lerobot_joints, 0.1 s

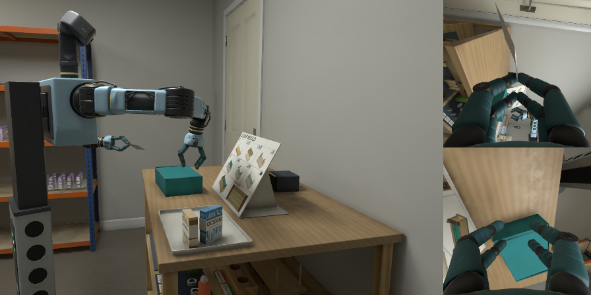R joints 89 51 -96 101 99 -79 -101, 462 -177 150, -10 18 -98, -85 49 18, 39, tips 19 -28 130, 19 26 130, -19 26 130, -19 -27 131. L joints 51 90 -99 74 37 66 -132, 457 497 158, 81 -58 -9, 14 4 99, 0, tips 19 6 130, 19 -5 129, -19 -5 130, -19 6 130. Torso joints 781. Base. Camera -249 -1319 414, 60 79 -14, 79 -61 1
{"right_j1.pos": 89.1, "right_j2.pos": 50.9, "right_j3.pos": -96.2, "right_j4.pos": 100.7, "right_j5.pos": 99.3, "right_j6.pos": -78.9, "right_j7.pos": -101.5, "right_grip.pos": 35, "right_thumb_x.pos": 18.6, "right_thumb_y.pos": -28.4, "right_thumb_z.pos": 130.4, "right_index_x.pos": 18.6, "right_index_y.pos": 26.4, "right_index_z.pos": 130.3, "right_middle_x.pos": -18.6, "right_middle_y.pos": 26.4, "right_middle_z.pos": 130.4, "right_ring_x.pos": -18.6, "right_ring_y.pos": -26.7, "right_ring_z.pos": 130.5, "left_j1.pos": 51.0, "left_j2.pos": 90.3, "left_j3.pos": -99.3, "left_j4.pos": 73.7, "left_j5.pos": 37.0, "left_j6.pos": 65.7, "left_j7.pos": -132.1, "left_grip.pos": 0, "left_thumb_x.pos": 18.6, "left_thumb_y.pos": 6.1, "left_thumb_z.pos": 129.9, "left_index_x.pos": 18.6, "left_index_y.pos": -4.9, "left_index_z.pos": 129.5, "left_middle_x.pos": -18.6, "left_middle_y.pos": -5.0, "left_middle_z.pos": 129.9, "left_ring_x.pos": -18.6, "left_ring_y.pos": 5.5, "left_ring_z.pos": 129.8, "t1.pos": 780.6, "forward.pos": 0.0, "left.pos": 0.0, "turn_left.pos": 0.0}

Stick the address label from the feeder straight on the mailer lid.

{"right_j1.pos": 89.0, "right_j2.pos": 45.5, "right_j3.pos": -95.7, "right_j4.pos": 95.3, "right_j5.pos": 101.1, "right_j6.pos": -81.8, "right_j7.pos": -104.0, "right_grip.pos": 28, "right_thumb_x.pos": 18.6, "right_thumb_y.pos": -23.6, "right_thumb_z.pos": 130.1, "right_index_x.pos": 18.6, "right_index_y.pos": 19.6, "right_index_z.pos": 129.4, "right_middle_x.pos": -18.6, "right_middle_y.pos": 19.6, "right_middle_z.pos": 129.4, "right_ring_x.pos": -18.6, "right_ring_y.pos": -19.4, "right_ring_z.pos": 129.6, "left_j1.pos": 52.8, "left_j2.pos": 89.4, "left_j3.pos": -95.5, "left_j4.pos": 83.1, "left_j5.pos": 28.6, "left_j6.pos": 61.1, "left_j7.pos": -130.9, "left_grip.pos": 0, "left_thumb_x.pos": 18.5, "left_thumb_y.pos": -6.1, "left_thumb_z.pos": 124.0, "left_index_x.pos": 18.6, "left_index_y.pos": 12.9, "left_index_z.pos": 119.0, "left_middle_x.pos": -18.6, "left_middle_y.pos": 14.4, "left_middle_z.pos": 118.9, "left_ring_x.pos": -18.6, "left_ring_y.pos": -13.8, "left_ring_z.pos": 118.8, "t1.pos": 780.6, "forward.pos": 0.0, "left.pos": -0.1, "turn_left.pos": 0.0}
